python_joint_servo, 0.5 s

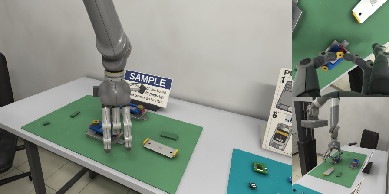R joints 5 52 -19 114 40 25 65, 493 -176 875, 0 0 -100, -68 -74 0, 17, tips 0 -22 158, 30 102 173, 0 18 160, -30 102 173. Torso joints 915. Camera 59 -571 1254, 77 49 -41, 56 -83 6
arm.servo_j([0.096, 0.910, -0.331, 1.992, 0.691, 0.431, 1.135])
arm.gripper.move(0.017)
arm.move_thumb(0.000, -0.022, 0.158)
arm.move_index(0.030, 0.102, 0.173)
arm.move_middle(0.000, 0.018, 0.160)
arm.move_ring(-0.030, 0.102, 0.173)
torso.move(0.915)

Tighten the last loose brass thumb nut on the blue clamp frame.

arm.servo_j([-0.113, 0.990, -0.565, 1.996, 0.986, 0.595, 1.864])
arm.gripper.move(0.002)
arm.move_thumb(0.000, -0.014, 0.154)
arm.move_index(0.030, 0.096, 0.176)
arm.move_middle(0.000, 0.007, 0.155)
arm.move_ring(-0.030, 0.095, 0.176)
